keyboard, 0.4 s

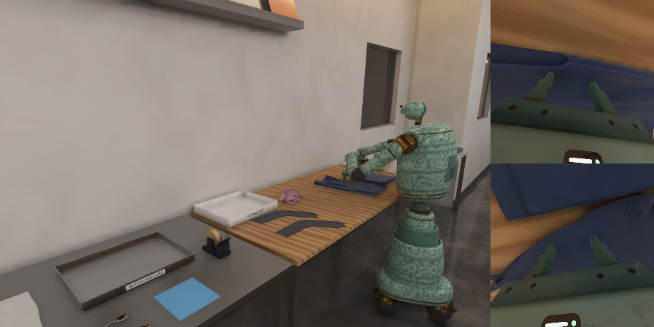R 898 657 2348, -1 100 0, 74 1 -67, 66. L 765 666 2191, 0 100 0, -74 0 68, 68. Base. Camera 706, 0 22 98, 100 1 0

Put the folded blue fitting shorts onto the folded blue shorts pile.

R> d5 f15 s11 L> d5 f12 s4
